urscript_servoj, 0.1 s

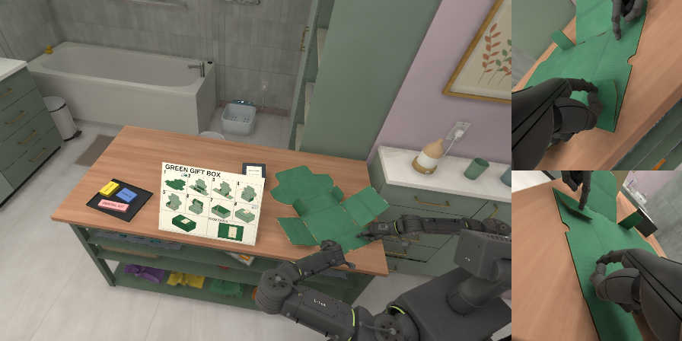R joints 66 68 -82 132 57 -42 23, 423 -141 0, 9 10 -99, 66 74 14, 0, tips 27 65 80, 24 94 101, 5 34 54, -8 31 50, -19 32 46. L joints 97 53 -111 135 48 -50 58, 412 85 14, 2 -3 -100, -76 64 -3, 0, tips 27 -65 79, 28 -97 100, 5 -34 54, -8 -32 49, -18 -31 46. Torso joints 610. Base. Camera 10 671 1074, 64 -32 -70, -38 -92 8
servoj([1.1463, 1.1919, -1.4356, 2.3036, 0.9942, -0.7403, 0.4101]) # right
rq_move(255) # right
set_thumb([0.027, 0.065, 0.080]) # right
set_index([0.024, 0.094, 0.101]) # right
set_middle([0.005, 0.034, 0.054]) # right
set_ring([-0.008, 0.031, 0.050]) # right
set_little([-0.019, 0.032, 0.046]) # right
servoj([1.6863, 0.9198, -1.9457, 2.3544, 0.8439, -0.8699, 1.0187]) # left
rq_move(255) # left
set_thumb([0.027, -0.065, 0.079]) # left
set_index([0.028, -0.097, 0.100]) # left
set_middle([0.005, -0.034, 0.054]) # left
set_ring([-0.008, -0.032, 0.049]) # left
set_little([-0.018, -0.031, 0.046]) # left
set_torso([0.610])
set_base([0.000, 0.000, 0.0000])

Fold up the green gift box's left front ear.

servoj([1.1920, 1.1772, -1.4255, 2.3036, 1.0681, -0.8159, 0.3820]) # right
set_thumb([0.028, 0.065, 0.080]) # right
set_index([0.025, 0.076, 0.106]) # right
set_middle([0.005, 0.033, 0.054]) # right
set_little([-0.019, 0.031, 0.046]) # right
servoj([1.6568, 0.8959, -1.9513, 2.3354, 0.8130, -0.8777, 1.0320]) # left
set_thumb([0.027, -0.066, 0.079]) # left
set_index([0.024, -0.093, 0.101]) # left
set_middle([0.005, -0.033, 0.054]) # left
set_base([0.000, 0.000, 0.0008])
